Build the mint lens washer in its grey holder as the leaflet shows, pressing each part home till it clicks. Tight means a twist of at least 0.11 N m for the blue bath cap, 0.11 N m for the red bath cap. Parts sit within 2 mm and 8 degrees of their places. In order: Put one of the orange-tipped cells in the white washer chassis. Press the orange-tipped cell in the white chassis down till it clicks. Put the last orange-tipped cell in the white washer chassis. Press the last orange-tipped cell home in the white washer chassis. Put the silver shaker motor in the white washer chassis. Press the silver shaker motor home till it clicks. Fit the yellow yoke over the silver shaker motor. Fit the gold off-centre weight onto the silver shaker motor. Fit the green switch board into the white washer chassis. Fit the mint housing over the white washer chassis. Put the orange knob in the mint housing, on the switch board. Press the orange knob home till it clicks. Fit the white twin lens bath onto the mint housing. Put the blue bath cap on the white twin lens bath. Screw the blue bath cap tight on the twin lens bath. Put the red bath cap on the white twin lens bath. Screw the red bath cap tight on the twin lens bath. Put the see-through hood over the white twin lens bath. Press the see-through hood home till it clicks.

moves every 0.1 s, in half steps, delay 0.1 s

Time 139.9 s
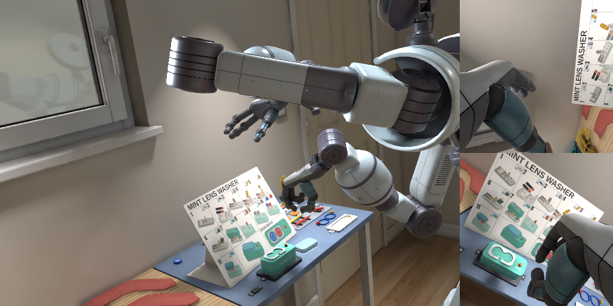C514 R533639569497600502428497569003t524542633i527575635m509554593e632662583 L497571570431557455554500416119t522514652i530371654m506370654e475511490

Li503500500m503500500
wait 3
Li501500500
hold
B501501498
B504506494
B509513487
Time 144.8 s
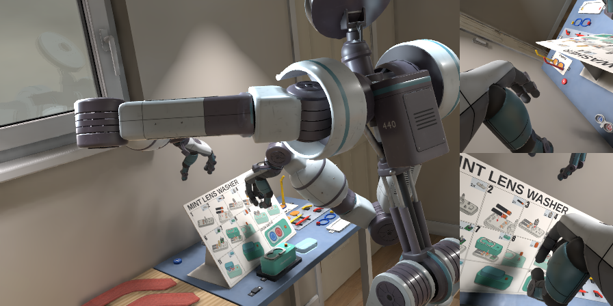C514 R503639591497600503449496586003t524542633i527575635m509554593e602662577 L449616633473588538420501441084t521494654i534390655m509390654e416538494

L497626503491512495500e498552540
L499624504488514491500e500558547
L499620504486510491500e503560550
L497620501486496491500e504552548
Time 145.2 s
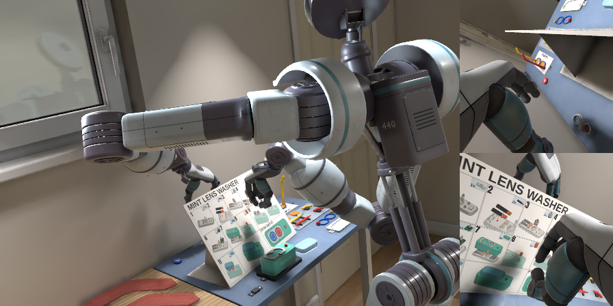C514 R502639591497600503449496586003t524542633i527575635m509554593e602662577 L448642633480592535415501447084t521494654i534390655m509390654e415548502

L494610504488480491500e506536547
L495598507486468491500e506518549
L497582509486464491500e506506553
L497564508488468491500e507500545
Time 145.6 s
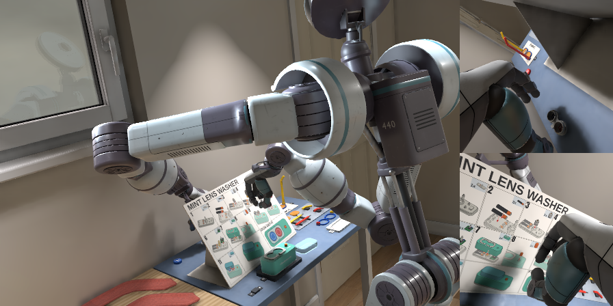C514 R502639591497600503449496586003t524542633i527575635m509554593e602662577 L448665634484596523421502438084t521494654i534390655m509390654e416556512

L496540505494476493500e506498530
L497520501497486497500
L501512496
hold
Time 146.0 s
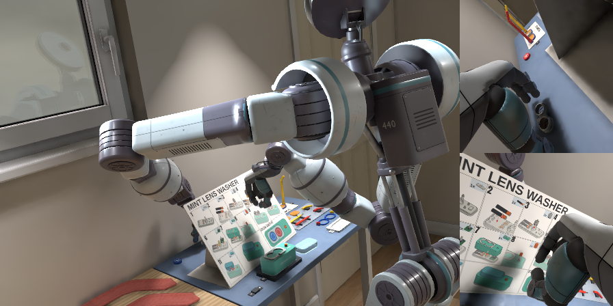C514 R503639591497600502449497586003t524542633i527575635m509554593e602662577 L447676634485598514434501425084t521494654i534390655m509390654e418557519

hold
hold
hold
L501500503
hold
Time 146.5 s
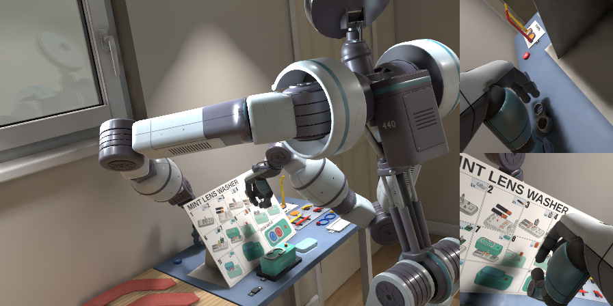C514 R503639591497600502449497586003t524542633i527575635m509554593e602662577 L447676634485598515434501425084t521494654i534390655m509390654e418556520

hold
hold
L501504509501502498500
L503510516503502497500
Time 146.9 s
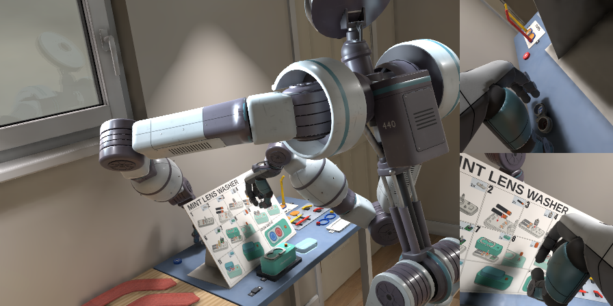C514 R503639591497600502449497586003t524542633i527575635m509554593e602662577 L447676635485598515434501425084t521494654i534390655m509390654e418557520

L504520518
L502524518503502499500
L502526513
L499528504
